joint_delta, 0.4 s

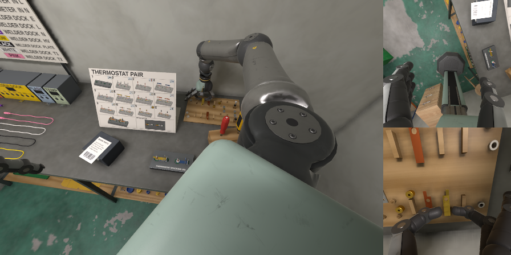R joints 87 66 -115 54 -65 15 51, 482 -663 29, 2 0 -100, 86 51 1, 16, tips 0 -18 129, 23 102 129, 0 16 130, -23 102 129. L joints 147 28 -111 120 -71 47 -89, 398 102 403, 0 0 -100, 0 -100 0, 126, tips 0 76 145, 23 -74 147, 0 -74 147, -23 -74 147. Torso joints 771. Base. Head -52 52. Camera 101 -62 670, 38 -48 -79, -79 -62 0

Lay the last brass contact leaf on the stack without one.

R487497502496511502502499t500500500i500500500m500500500r500500500 B500500500
